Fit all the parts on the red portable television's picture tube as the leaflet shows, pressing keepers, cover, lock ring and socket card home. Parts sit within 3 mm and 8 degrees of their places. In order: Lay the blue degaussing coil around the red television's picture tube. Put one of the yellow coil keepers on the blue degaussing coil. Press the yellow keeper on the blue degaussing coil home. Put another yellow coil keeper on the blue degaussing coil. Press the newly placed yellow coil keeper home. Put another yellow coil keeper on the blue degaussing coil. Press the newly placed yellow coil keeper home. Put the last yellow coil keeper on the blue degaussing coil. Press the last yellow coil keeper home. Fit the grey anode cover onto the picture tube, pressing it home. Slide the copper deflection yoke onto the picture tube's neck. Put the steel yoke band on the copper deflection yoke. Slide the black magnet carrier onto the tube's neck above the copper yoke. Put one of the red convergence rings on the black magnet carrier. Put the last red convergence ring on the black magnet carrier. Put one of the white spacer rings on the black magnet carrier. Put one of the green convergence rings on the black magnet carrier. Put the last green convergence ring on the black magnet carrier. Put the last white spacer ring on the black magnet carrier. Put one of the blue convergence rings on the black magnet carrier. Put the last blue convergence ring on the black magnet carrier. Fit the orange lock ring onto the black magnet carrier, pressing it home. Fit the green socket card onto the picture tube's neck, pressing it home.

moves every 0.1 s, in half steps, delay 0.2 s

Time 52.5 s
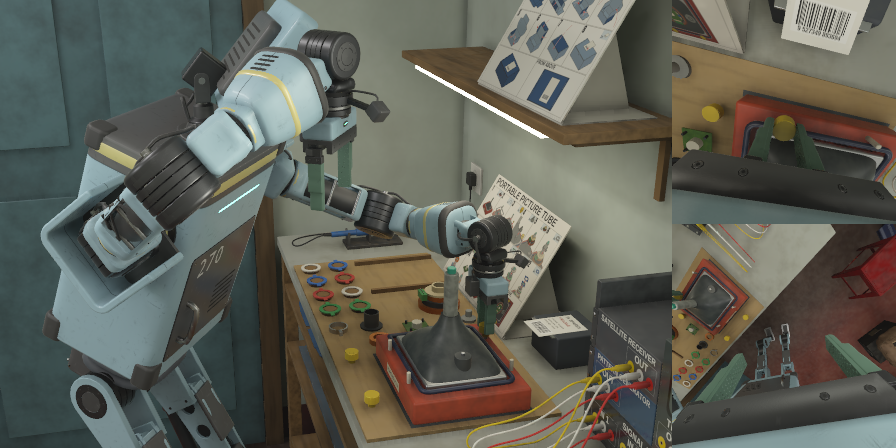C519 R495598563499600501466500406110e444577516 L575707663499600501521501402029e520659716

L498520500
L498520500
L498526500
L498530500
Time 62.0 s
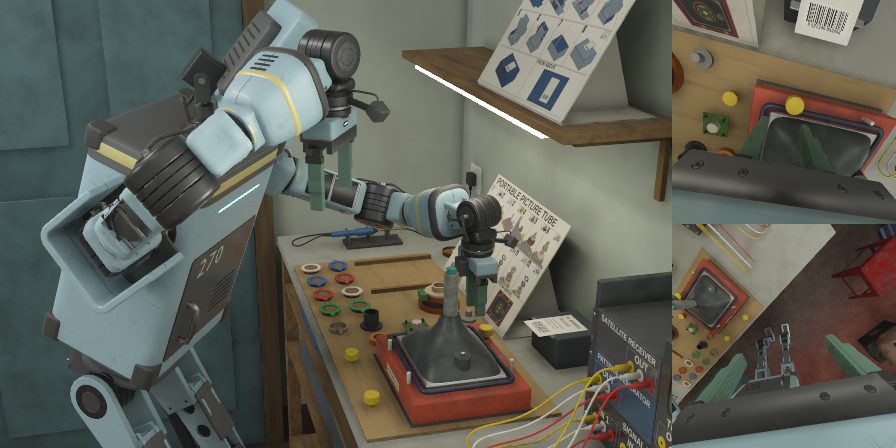C519 R495598563499600501466500406110e443577516 L567695666499600501522501402042e519655724

L396498511
L396506498
L397514484500502502500
L402522471e493510503
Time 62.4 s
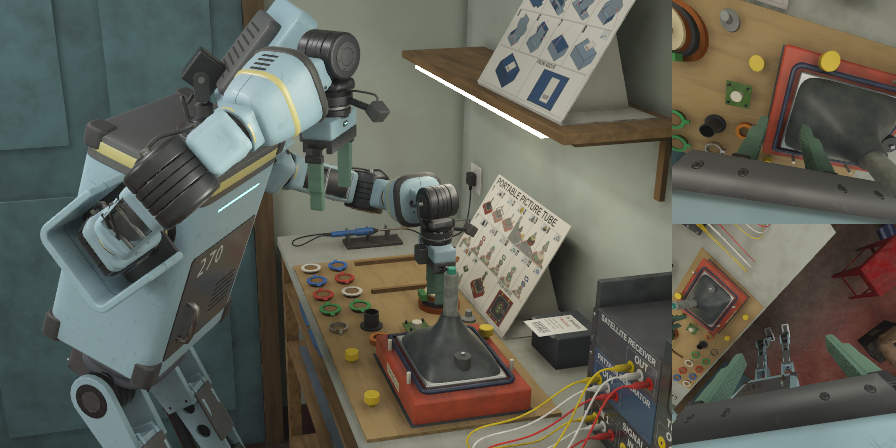C519 R494598563499600501466500406110e443577516 L546691671499600501522501402045e513652738

L413528455e508512481
L424530441e514524458
L437530427e524524437
L449530417e525526421
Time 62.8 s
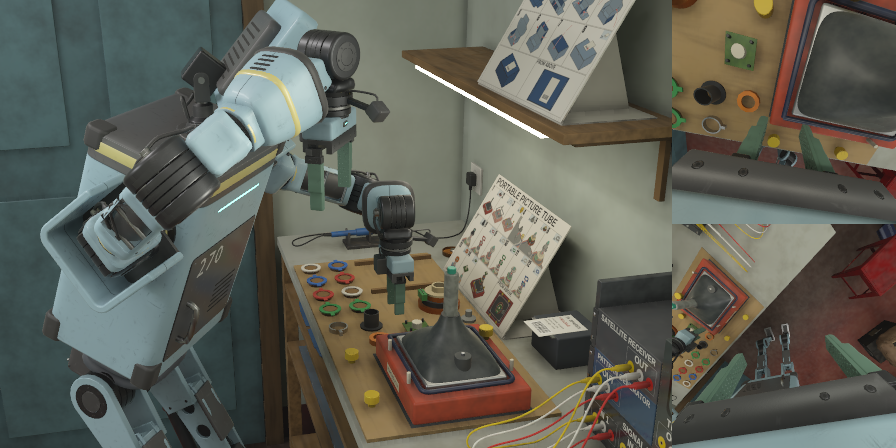C519 R494598563499600500466500406110e444577516 L525696665500600501521501402045e511655738

L460528409e528522410
L471526405e526512405
L482526401e519514402
L490524402
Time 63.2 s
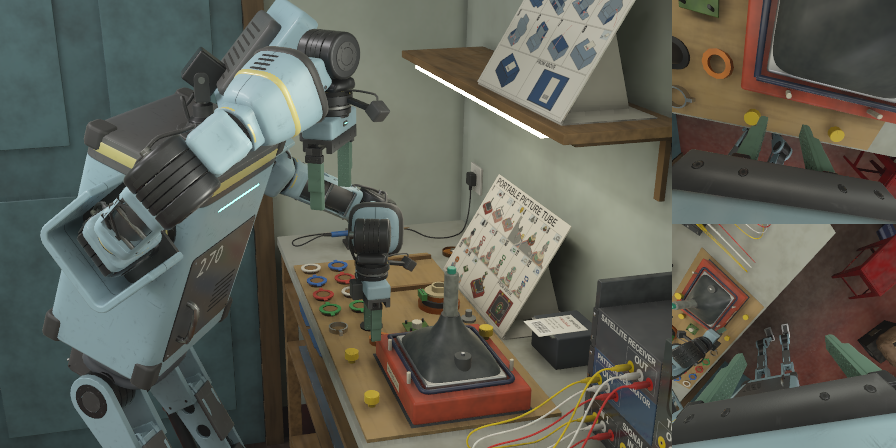C519 R494598563499600500466500406110e443577516 L513702647500600502521502402045e516661722

L497522412
L501518423
L502516445
L502514468
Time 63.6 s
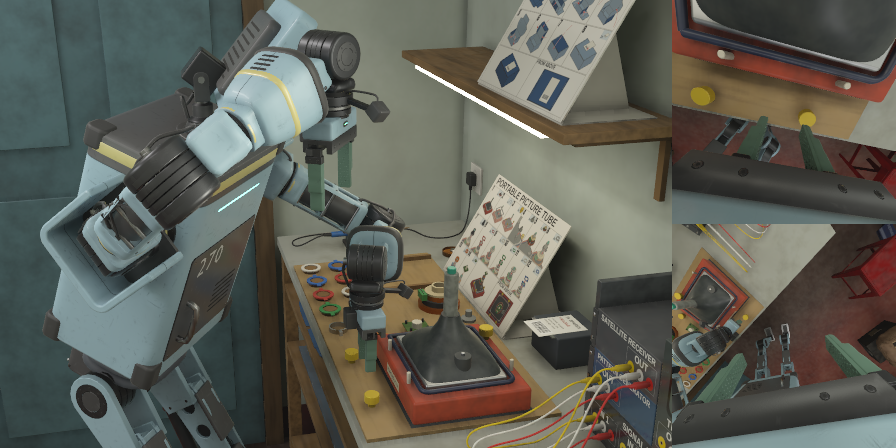C519 R495598563499600500466500406110e443577516 L511708626500600502521502402045e519664701

L503510484
hold
hold
hold
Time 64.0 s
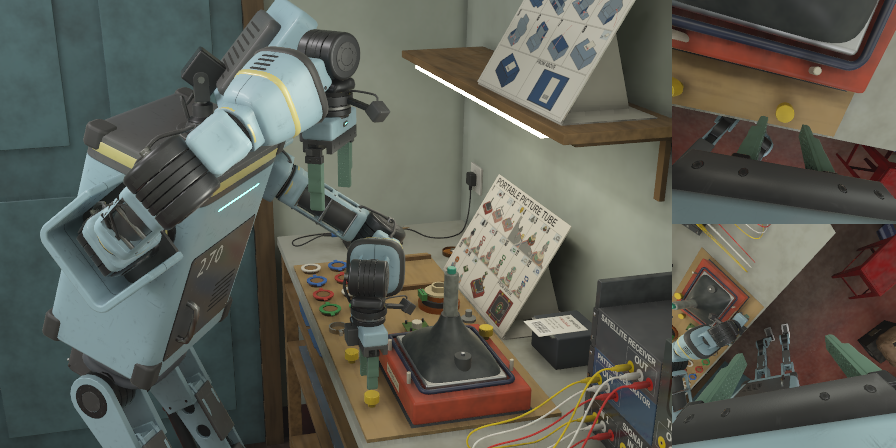C519 R494598563499600500466500406110e443577516 L511711617500600502521502402045e518665692

L506510503
L509522506
L505532505
L502536502
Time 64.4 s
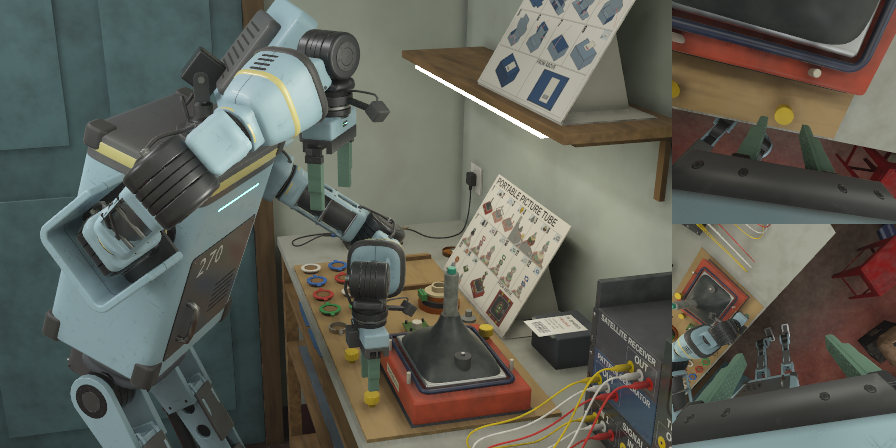C519 R494598563499600501466500406110e443577516 L512713618500600501521501402045e518665693

L500534500
L500526500
L500514500
hold
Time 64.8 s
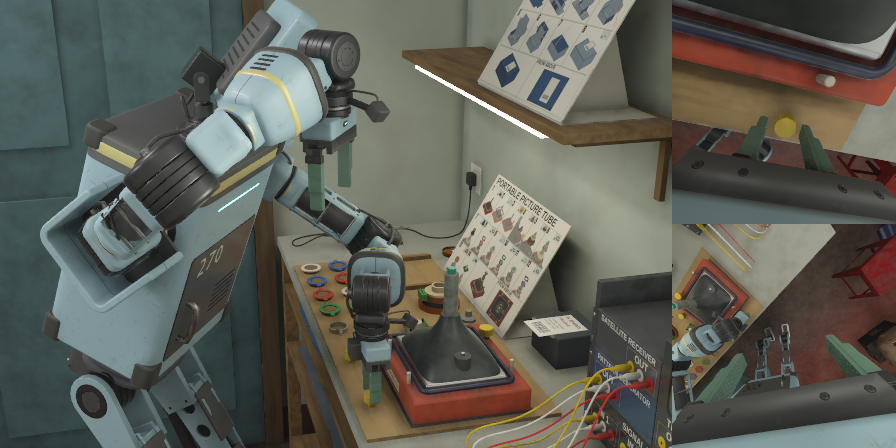C519 R494598563499600501466500406110e443577516 L513720618500600502521502402045e516668694

hold
L500500500502500498460
L500500500502500498460
L500500500500500500460
hold
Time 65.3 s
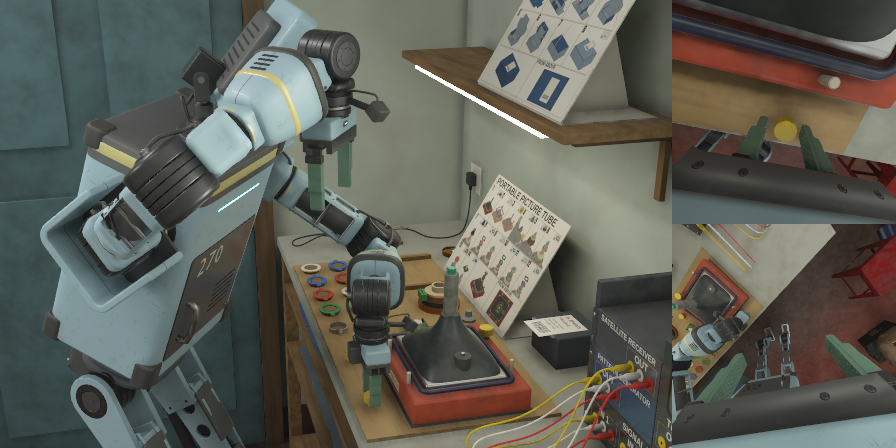C519 R494598563499600500466500406110e443577516 L513721618500600502521502402045e516668694

hold
L500500500500500500470
hold
hold
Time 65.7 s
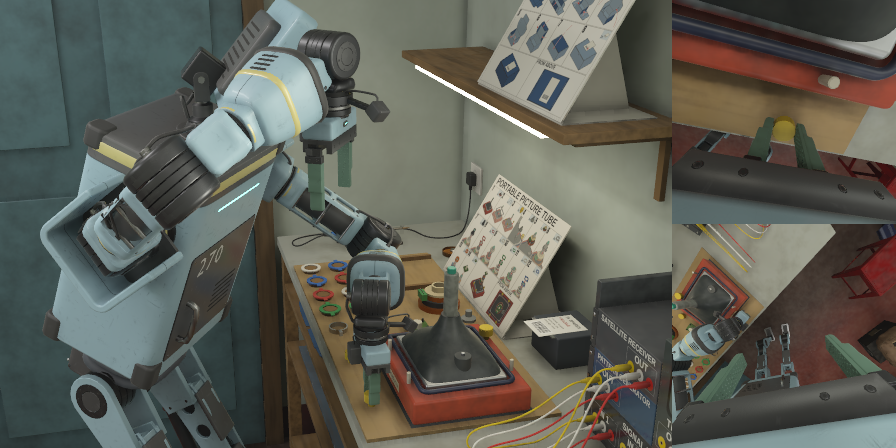C519 R494598563499600500466500406110e443577516 L513721618500600502521502402029e516668694

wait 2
L500484498
L502464498
L509440496
L518424493
L532414490e533442486
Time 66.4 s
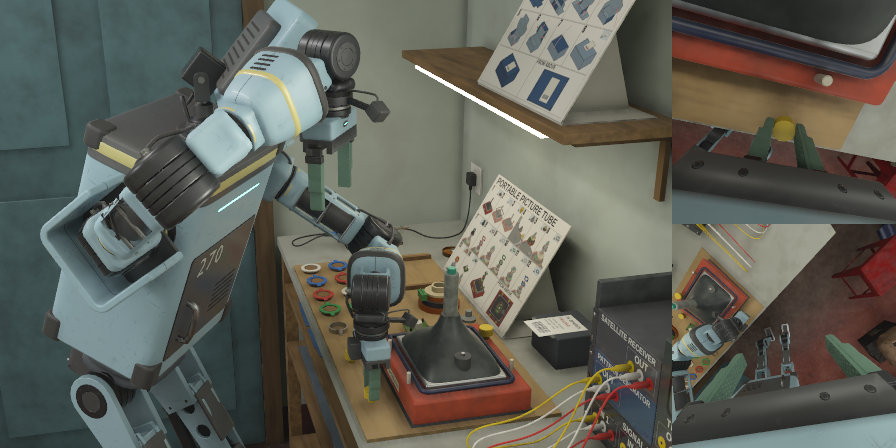C519 R494598563499600501466500406110e443577516 L513717618500600502521502402029e517667694

L549412487e539426485
L563420488e537420487
L571428489e531422490
L581434493e522436490
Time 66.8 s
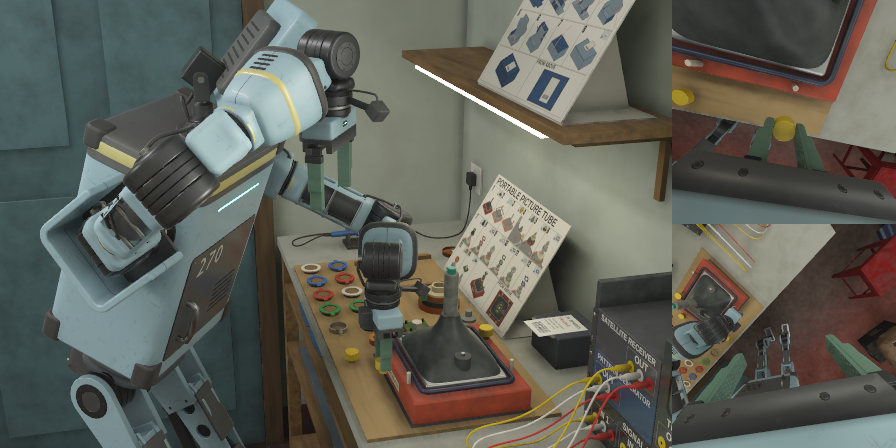C519 R494598563499600500466500406110e443576516 L520699616500600502521502402029e523656691

L588440497
L591448501
L594450508
L599460517
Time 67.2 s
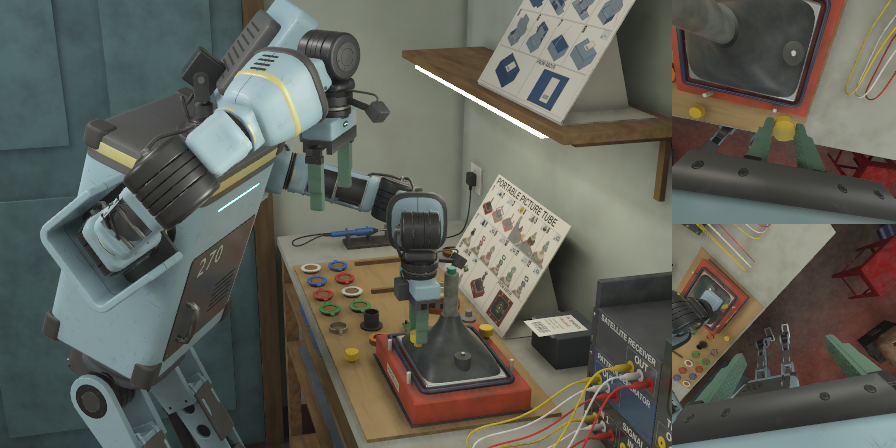C519 R494599563499600500466500406110e443577516 L537684614499600502521502402029e529641689

L599472523
L598490531
L593510536
L578540537502500498500
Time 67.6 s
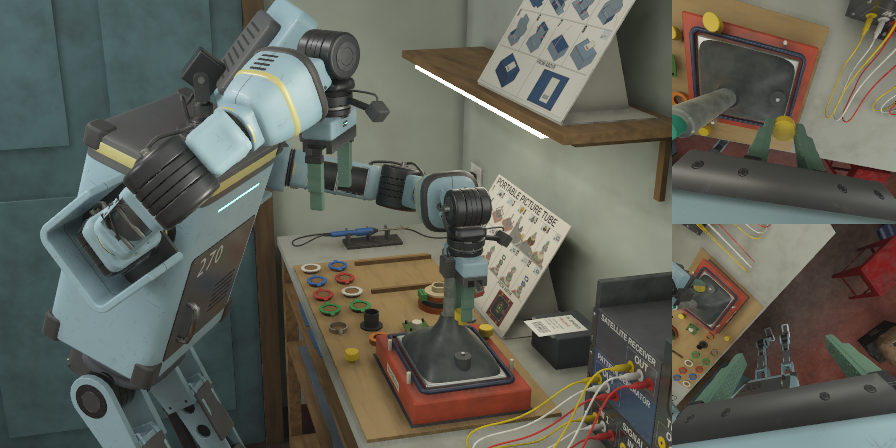C519 R494598563499600500466500406110e443577516 L558675618499600501521502402029e530633687

L561566534
L540584526
L523588519500500500500
L510574510
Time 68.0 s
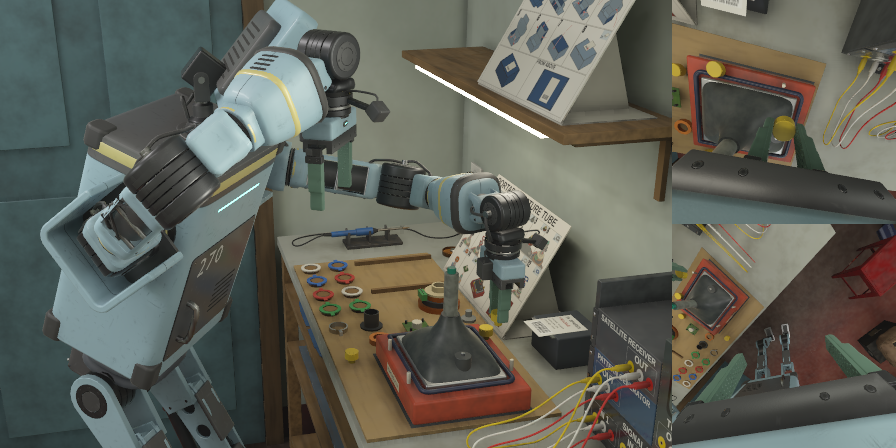C519 R494598563499600500466500406110e443577516 L575683626498600502521502402029e530633686

L503556505
L500536500
L498522500
L500508500
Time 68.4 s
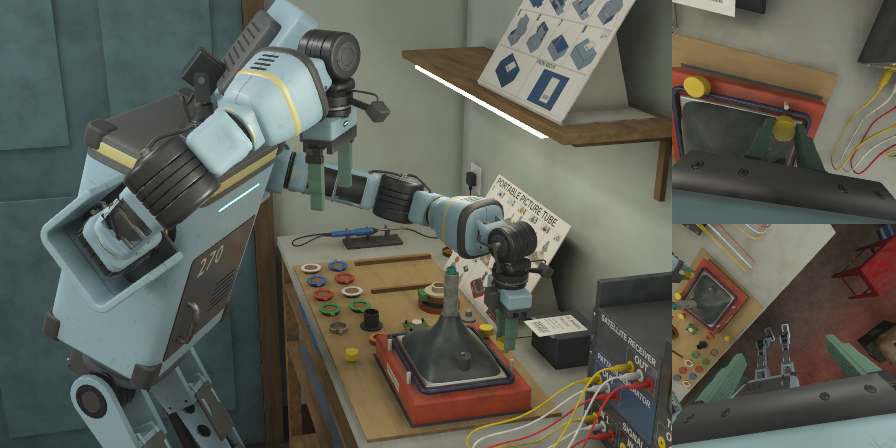C519 R494598563499600500466500406110e443577516 L579700629498600502521503402029e528641685

hold
hold
hold
L506500501
L516500503498500500500
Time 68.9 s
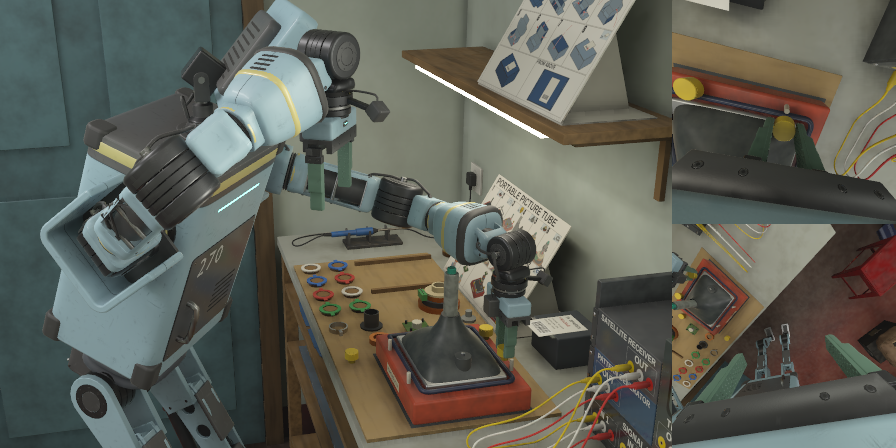C519 R494598563499600500466500406110e443577516 L579701629498600502521502402029e528641685

L520500502
L518500503498498498500
L510498502
hold
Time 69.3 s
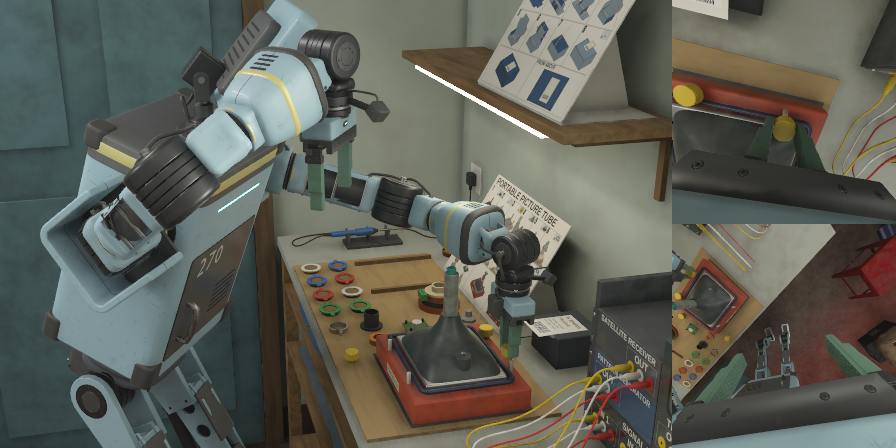C519 R494598563499600500466500406110e443577516 L581702629498600501521502402029e528641683

L500502500
L500506500
L500510500
L500510500
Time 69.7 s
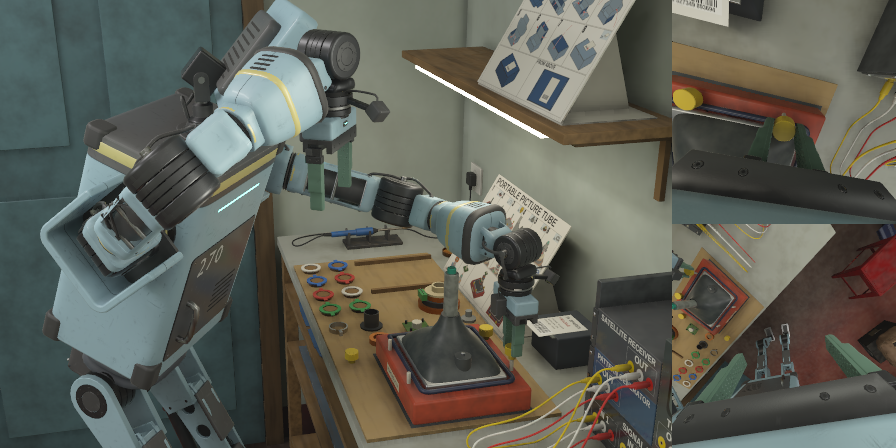C519 R494598563499600500466500406110e443577516 L582702629499600501522501402029e528641683

L500512500
L500518500
L500516500
L500512500
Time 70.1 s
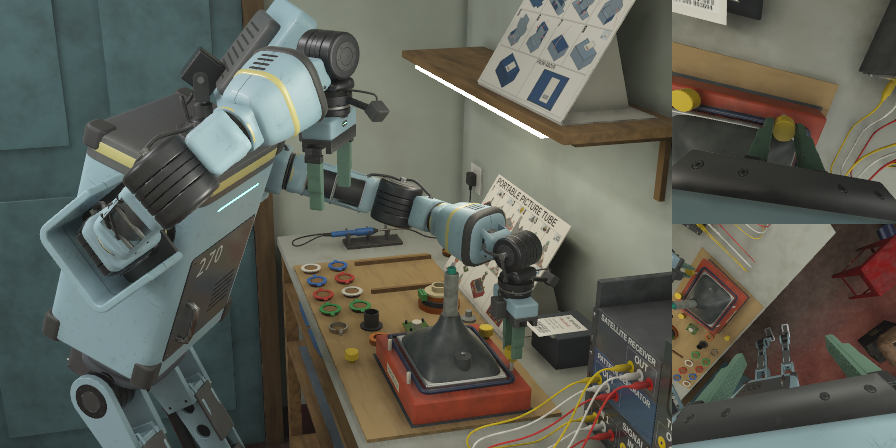C519 R494598563499600500466500406110e443577516 L582703629499600501522501402029e528641682

L498508500
hold
L500500500
hold
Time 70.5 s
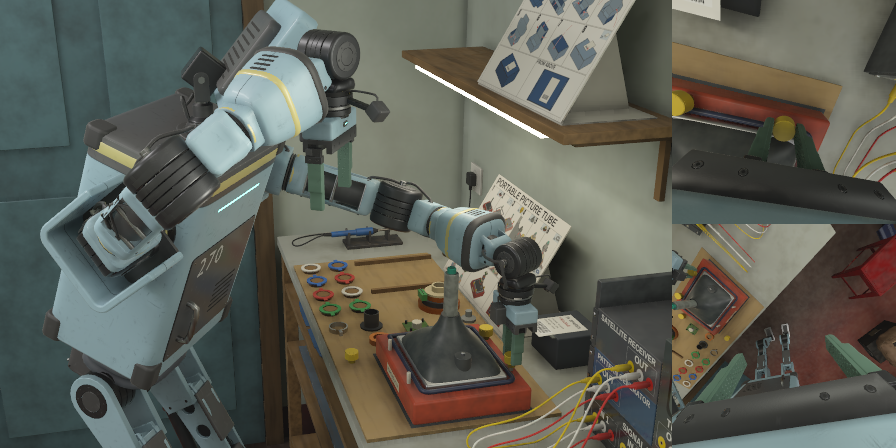C519 R494598563499600501466500406110e443577516 L582706629499600501522501402029e527643682

hold
L502502498
L502504498
L502506498
L502506498498502500510
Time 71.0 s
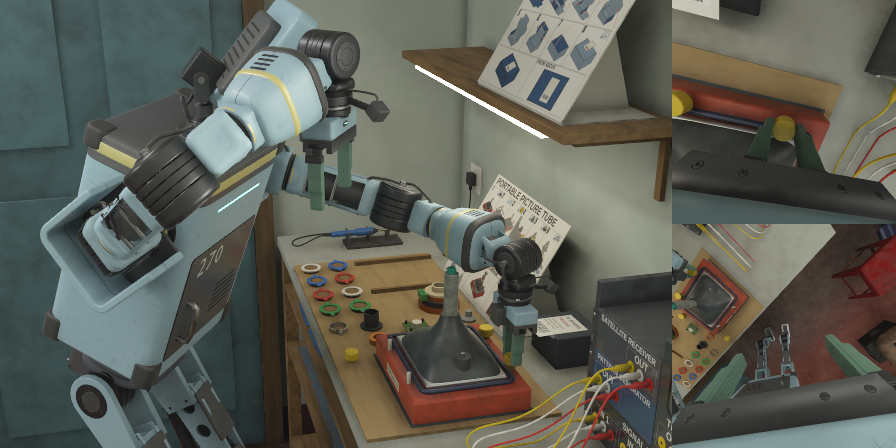C519 R494598563499600500466500406110e443577516 L582707629499600501522501402029e527643681

L502504498498502500509
L502502500500500500500
hold
L500498500
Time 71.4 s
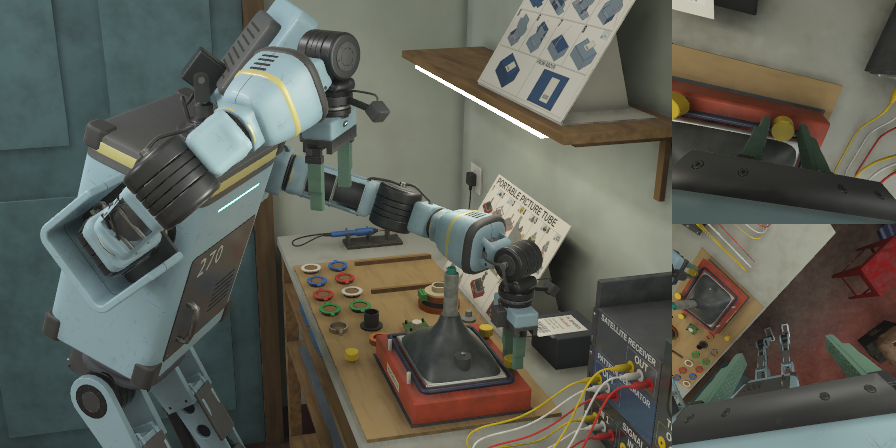C519 R495598563499600501466500406110e443577516 L583708629499600500521501402038e527643681

L500492500
L500484500
L500480500
L500484500
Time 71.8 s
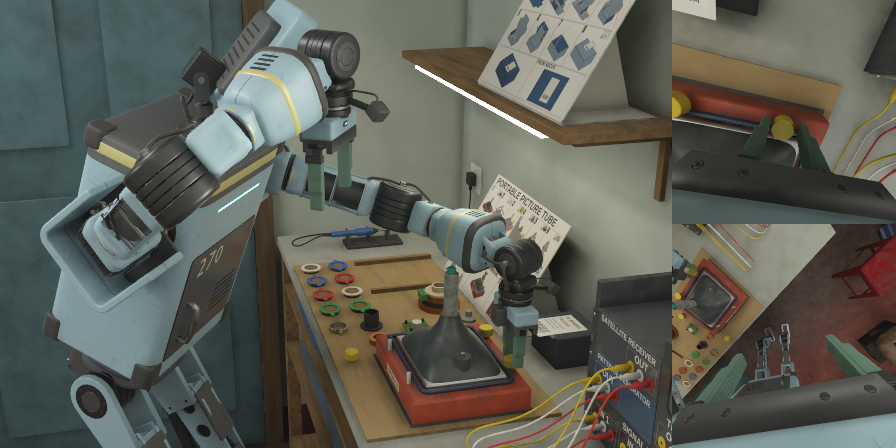C519 R494598563499600501466500406110e443577516 L583706629499600501521501402038e527643681

L500490500
hold
hold
L500500500500500500462
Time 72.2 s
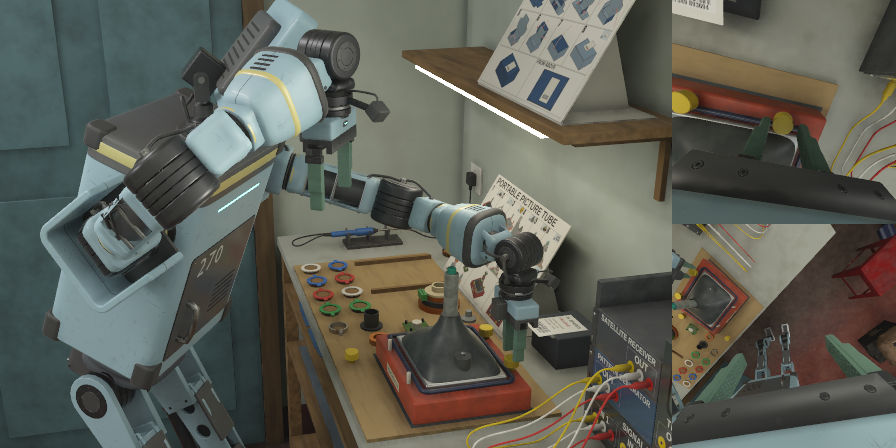C519 R494598563499600501466500406110e443577516 L583703629499600501521501402038e528641682

hold
hold
hold
hold
hold
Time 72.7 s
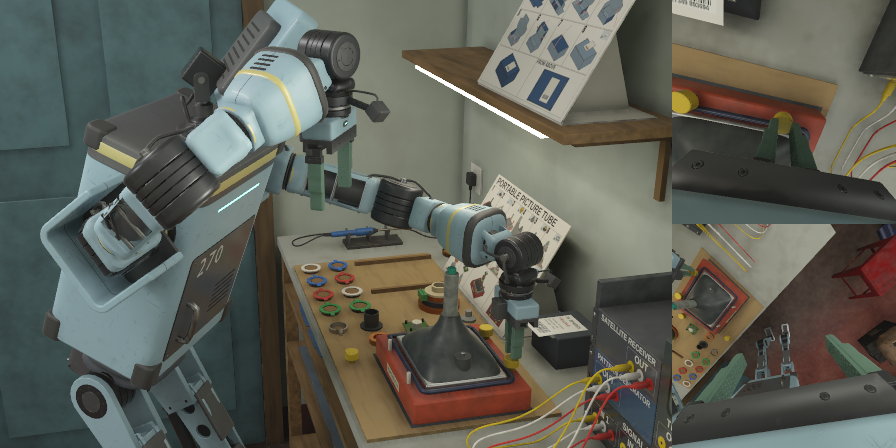C519 R494598563499600501466500406110e443577516 L583703629499600501521501402009e528641682

L500502500
L500506500
L498510500
L498512500
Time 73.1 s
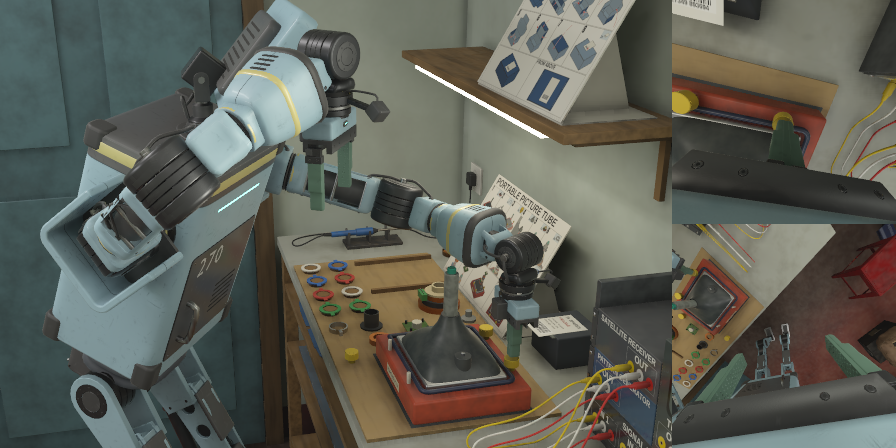C519 R494598563499600501466500406110e443577516 L583704629499600501521501402000e528641682

L500516500
L500520500
L500526500
L500532502
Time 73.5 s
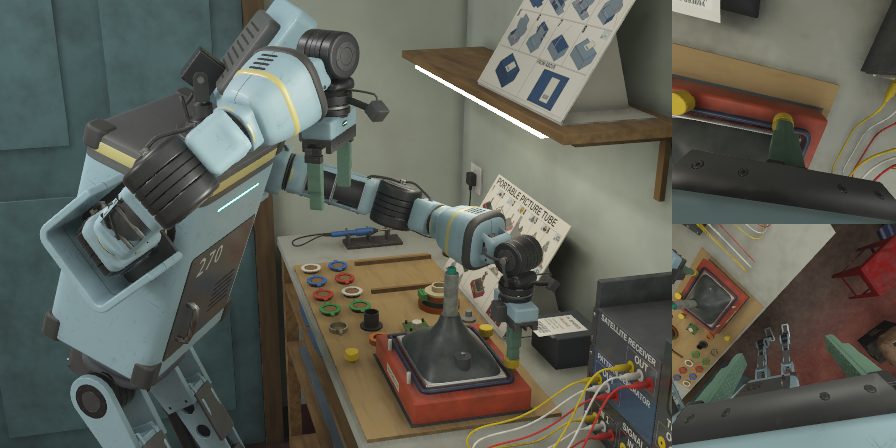C519 R494598563500600500466500406110e443576516 L583705629499600500521501402000e528642681

L500534502
L500534502
hold
hold
L500518500
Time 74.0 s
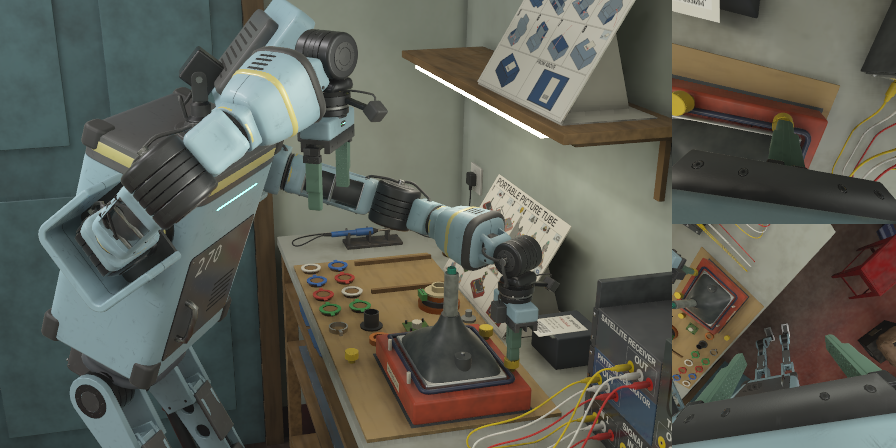C519 R494598563500600500466500406110e443577516 L583705629500600500521500402000e527642681

L500504500
L500494500
L500488500498500500538
L500488500
L500494500500500500500
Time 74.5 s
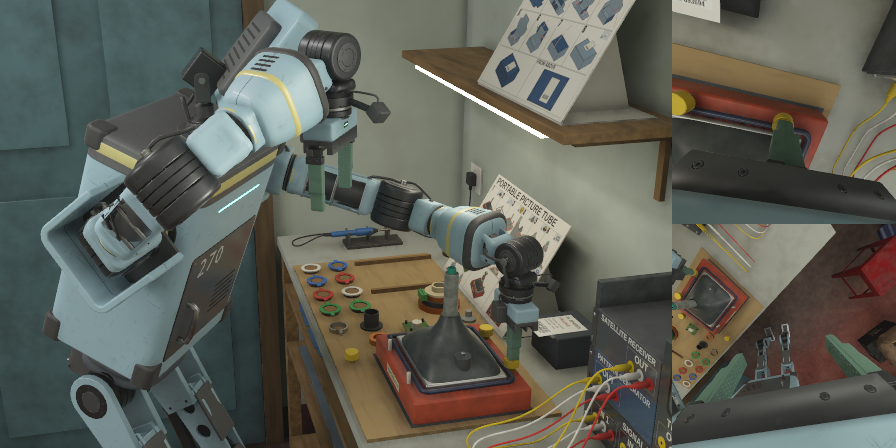C519 R495599563499600501466500406110e444577516 L583705629499600501521501402000e528642681

hold
hold
hold
L500502500
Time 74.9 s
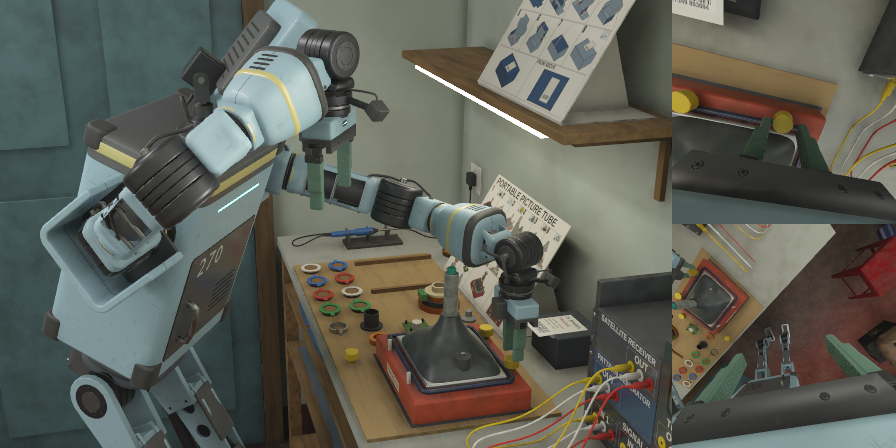C519 R494598563499600500466500406110e443577516 L583703629499600500521501402038e528641682

L500512500
L498524500
L498522500
L500514502
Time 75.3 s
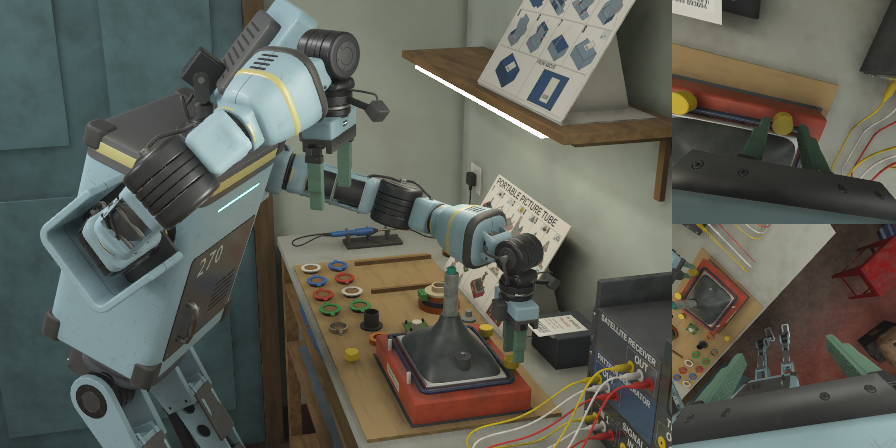C519 R494598563499600500466500406110e443577516 L583705629499600500521501402038e528641681

L500508502
hold
hold
L500500500500500500462
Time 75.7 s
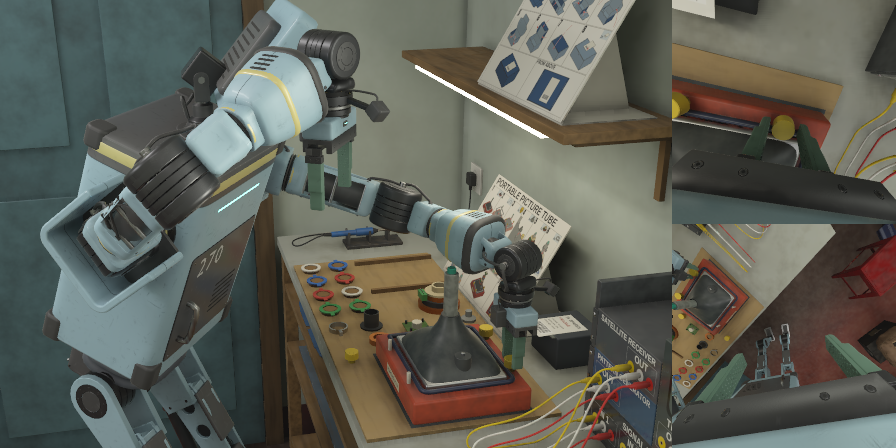C519 R494598563499600500466500406110e443577516 L583708629499600500521501402038e527643681

hold
hold
hold
hold
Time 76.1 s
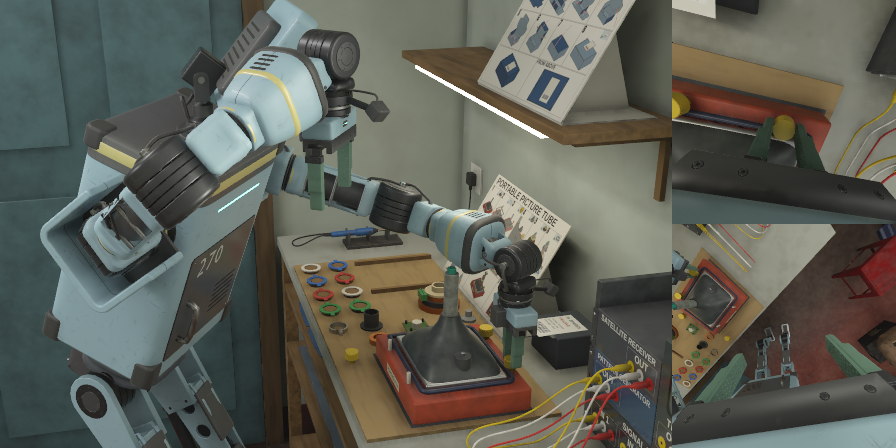C519 R494598563499600500466500406110e443577516 L582708629499600501521501402029e527643681

hold
L502498498
L502496498
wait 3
L502496498500500500513
hold
L500498500
hold
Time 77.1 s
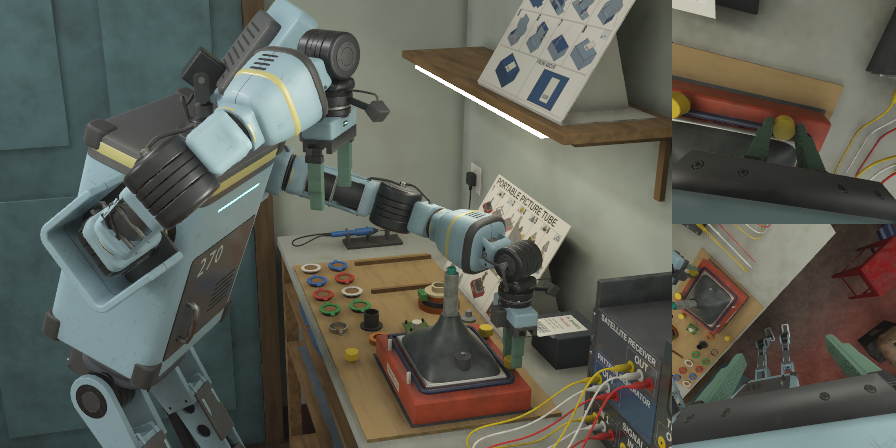C519 R494598563499600500466500406110e443577516 L583707629499600501521501402037e527643681

hold
hold
hold
L500486500
L499472504
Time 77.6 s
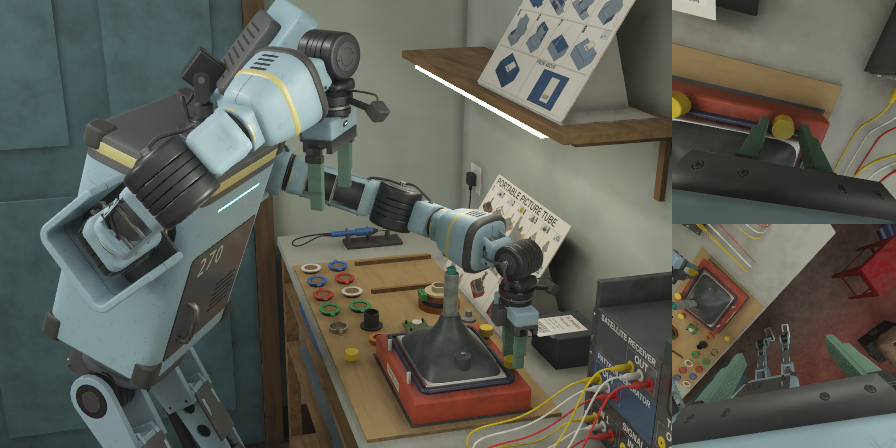C519 R494598563499600500466500406110e443577516 L583707629499600501521501402042e527643681

L494460519
L487460538
L480466563
L472478580500500500503
